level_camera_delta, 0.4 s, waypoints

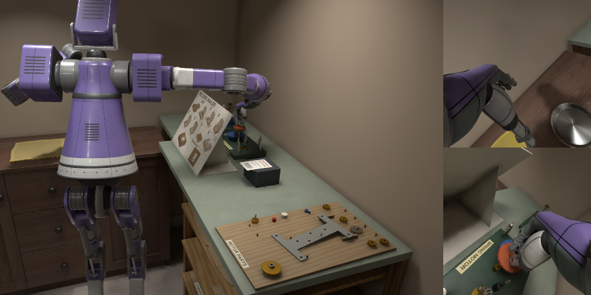R 113 588 1679, -7 100 5, -58 -8 81, 5, tips 14 35 124, 24 55 126, 6 55 125, -10 43 56. L -661 480 1788, 0 100 0, 9 0 -100, 96, tips 15 12 123, 21 -106 124, 4 -106 125, -13 -107 122. Base. Camera 725, 2 39 92, 100 -4 0

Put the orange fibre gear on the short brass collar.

R500506498498500501495t504518494i497488495m500494497r500500500 L500500500 B500500500
